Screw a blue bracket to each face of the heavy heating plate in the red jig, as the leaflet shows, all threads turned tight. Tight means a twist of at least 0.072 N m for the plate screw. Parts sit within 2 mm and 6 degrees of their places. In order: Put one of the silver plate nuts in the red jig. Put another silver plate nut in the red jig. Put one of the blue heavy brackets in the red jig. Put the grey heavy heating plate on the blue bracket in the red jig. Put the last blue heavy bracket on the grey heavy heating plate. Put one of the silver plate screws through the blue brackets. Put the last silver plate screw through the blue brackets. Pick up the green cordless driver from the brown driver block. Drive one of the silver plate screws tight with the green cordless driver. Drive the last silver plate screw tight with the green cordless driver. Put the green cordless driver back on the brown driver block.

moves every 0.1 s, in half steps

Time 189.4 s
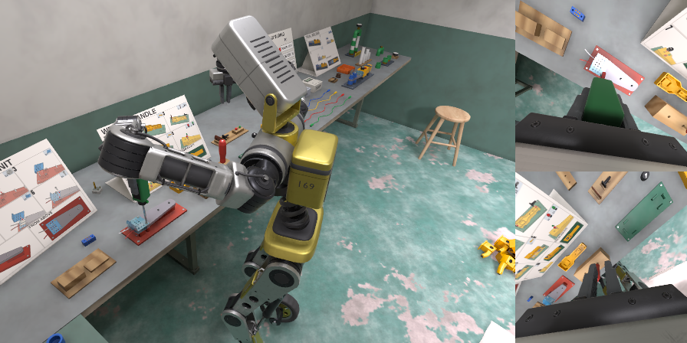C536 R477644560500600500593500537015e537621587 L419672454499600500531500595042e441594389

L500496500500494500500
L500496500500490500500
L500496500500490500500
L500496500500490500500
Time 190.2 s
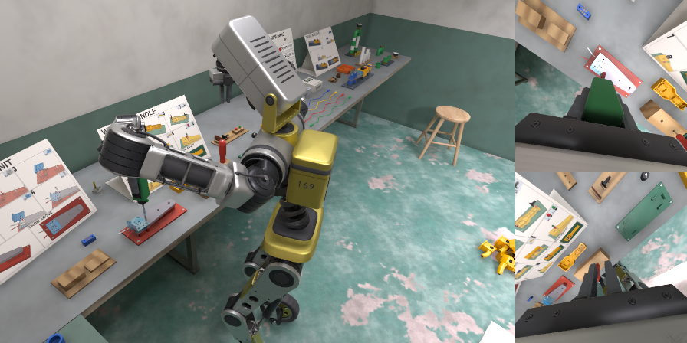C536 R477644560500600500593500537015e537621587 L418670454499600500521500598042e441593389

hold
hold
hold
L510480512500502500500
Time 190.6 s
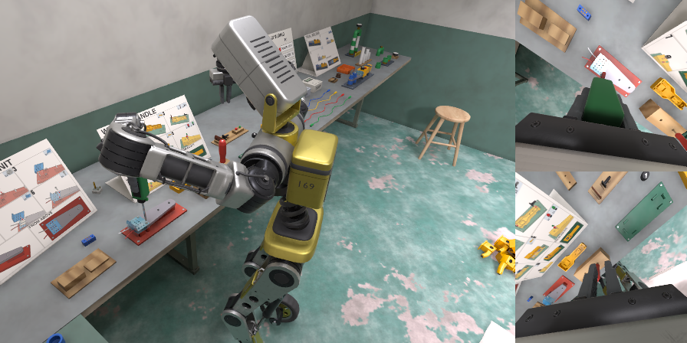C536 R477644560500600500593500537015e537621587 L418669454499600500521500598042e442593389

L520462527500506500500e509476518
L539462553501512502500e507472541
L555476574500516500500e502478558
L564488585500518500500e499484572
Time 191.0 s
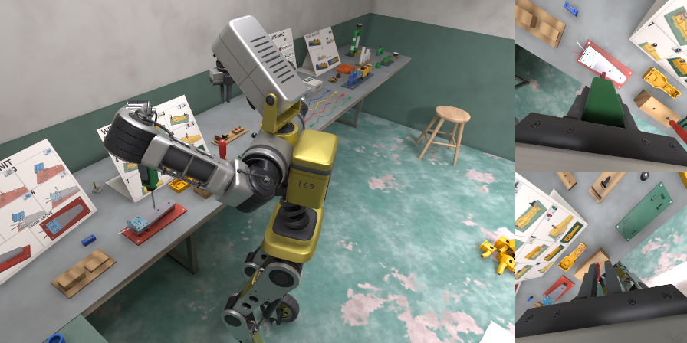C536 R478644560500600500593500537015e537621587 L426663464499600500529500596042e443588397

L566492588500518500500e502488577
L566494588500518500500e506490579
L565492586500518500500e510494582
L564492587502518499500e514496581
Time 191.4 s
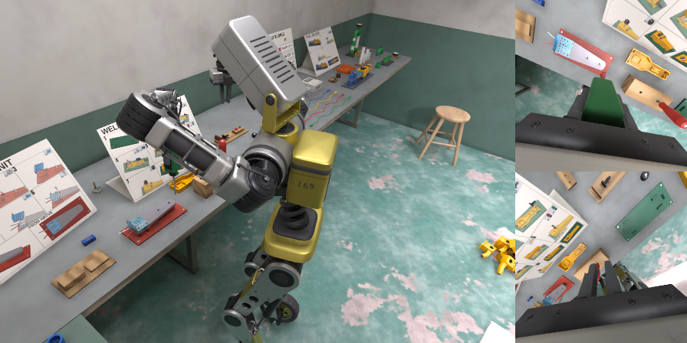C536 R477644560500600500593500537015e537621587 L440662483499600500542501591042e444586414

L565490586502518499500
L565490586501520502500
L564490585501520502500
L563492583502518499500
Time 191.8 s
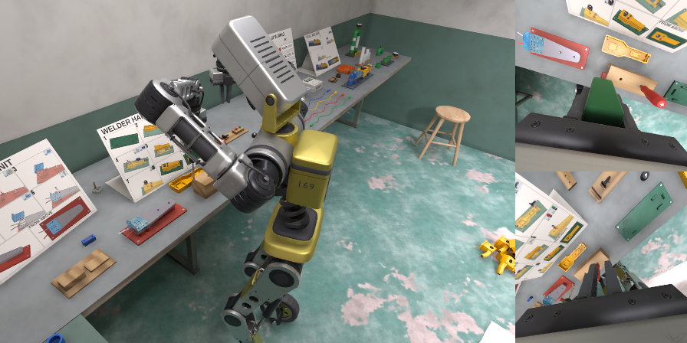C536 R478644560500600500593500537015e537621587 L455660502498600500554501584042e449587432

L557496577502516499500
L541508557500512500500
L524516534500506500500
L510512512
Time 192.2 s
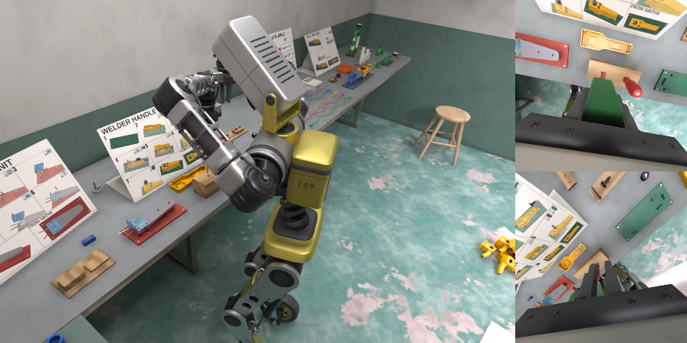C536 R478644560500600500593500537015e537621587 L464661515499600500562500579042e454590445

L502504503
hold
hold
L499504498
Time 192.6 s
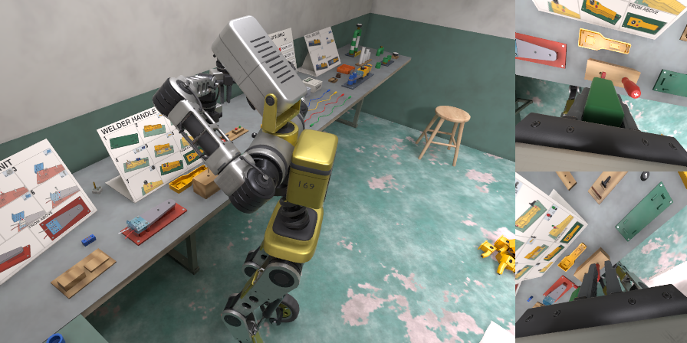C536 R477644560500600500593500537015e537621587 L464662516499600501562500579042e454591446

L498512497
L499512498
L498510501
L500508500
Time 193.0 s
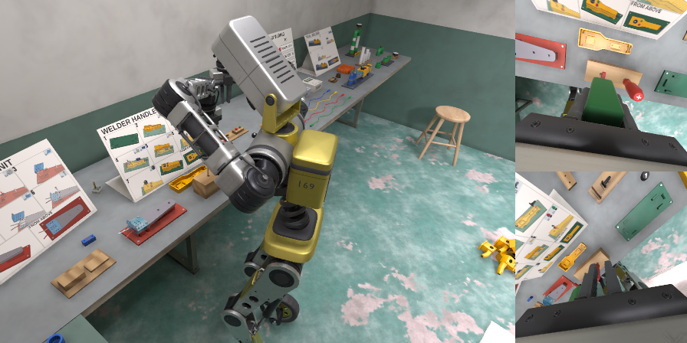C536 R477644560500600500593500537015e537621587 L464665515499600501561500579042e453592446

L500506500
L500502500
L500500500
hold
hold
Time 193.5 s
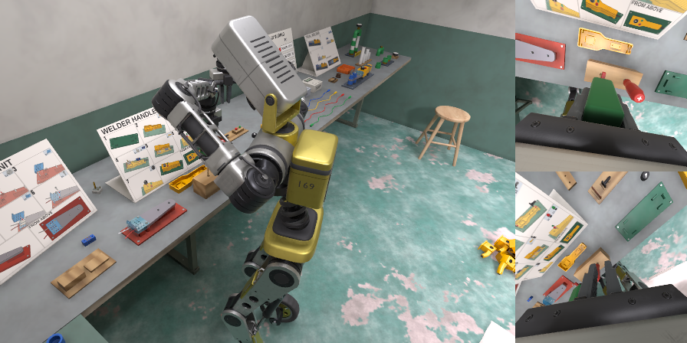C536 R477644560500600500593500537015e537621587 L464666515499600501561500579042e453592446

L500512500
L500528500
L500536500
L500536500
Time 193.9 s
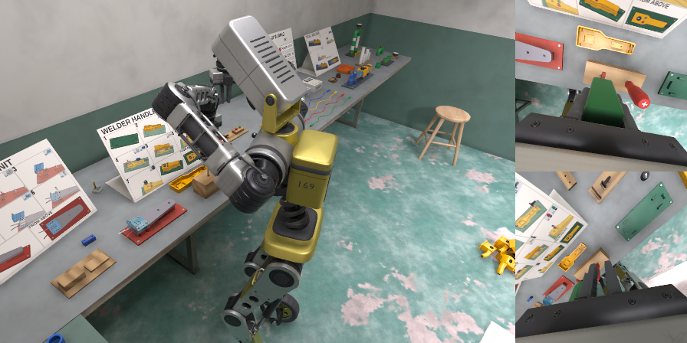C536 R477644560500600500593500537015e537621587 L464672515499600501561500579042e452594447

L500536500
L500534500
L500526500
L500518500
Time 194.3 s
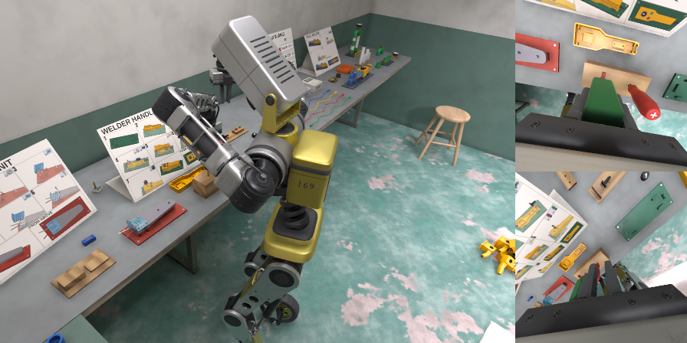C536 R477644560500600500593500537015e537621587 L464679515499600501561500579042e452598449

L500510500
L500508500
hold
hold
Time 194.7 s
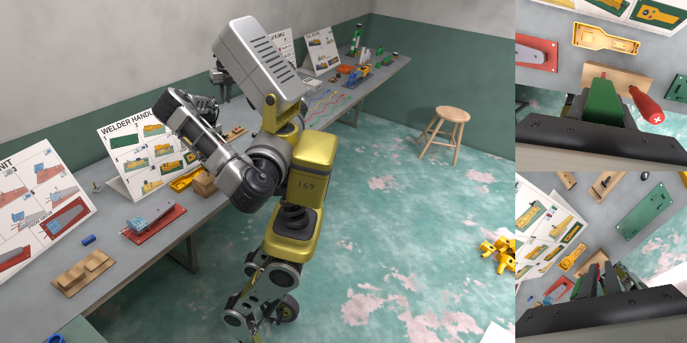C536 R477644560500600500593500537015e537621587 L464681515499600501561500579042e452599449

hold
L500500500500502500520
hold
L500500500500500500500
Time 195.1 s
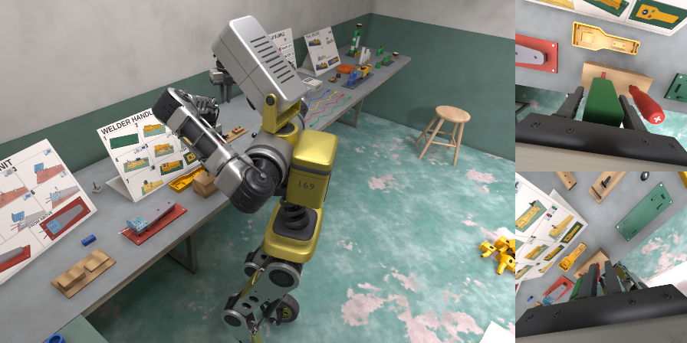C536 R478644560500600500593500537015e537621587 L464681515499600501562500578062e451599449

hold
L500490500
L502474499
L502454499
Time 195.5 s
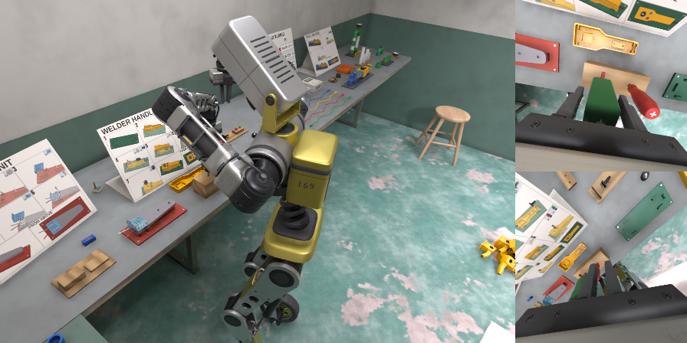C536 R477644560500600500593500537015e537621587 L464677515499600501562500578062e452598449

L500434500
L498422501
L500422500
L500436500
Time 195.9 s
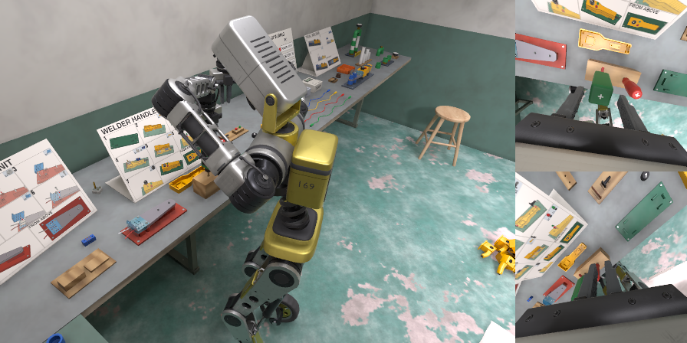C536 R478644560500600500593500537015e537621587 L464661515499600501562500579062e453591446

L500454500
L500472500
hold
hold
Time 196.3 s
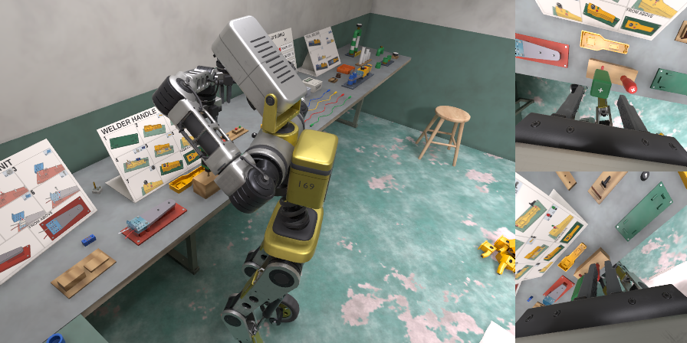C536 R478644560500600500593500537015e537621587 L464656515499600501562500579062e454589444

hold
hold
hold
hold
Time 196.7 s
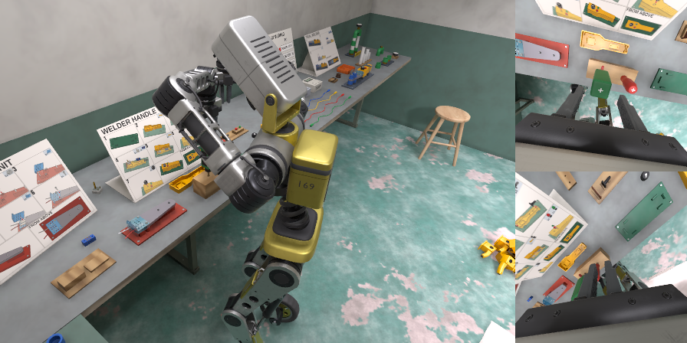C536 R478644560500600500593500537015e537621587 L464656515499600501562500579062e454589445

hold
hold
hold
hold
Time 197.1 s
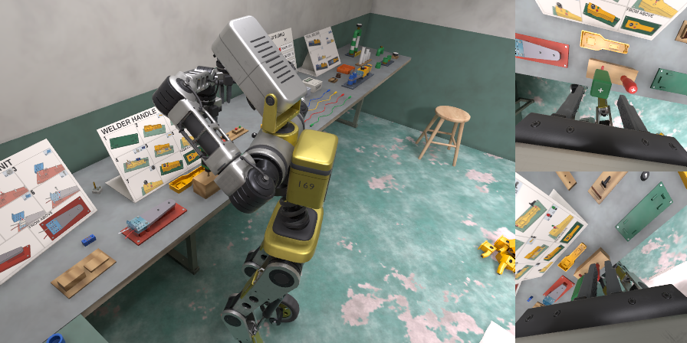C536 R478644560500600500593500537015e537621587 L464656515499600501562500579062e454589445

done
